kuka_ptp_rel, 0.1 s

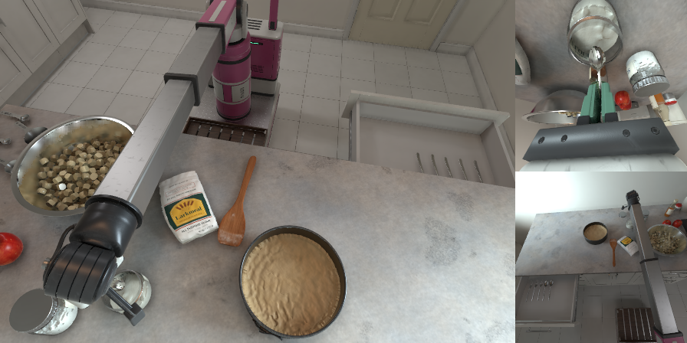R joints -6 103 375 394 -23 -110 105, 1190 67 281, -11 -38 -92, 96 -27 0, 6. Camera 1256 386 857, -54 -8 -84, -19 98 2

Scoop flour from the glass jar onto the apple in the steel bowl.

PTP_REL {A1 -0.04, A2 -0.32, A3 -0.5, A4 -0.5, A5 0.05, A6 0.27, A7 0.18}
GRIP(0.3)
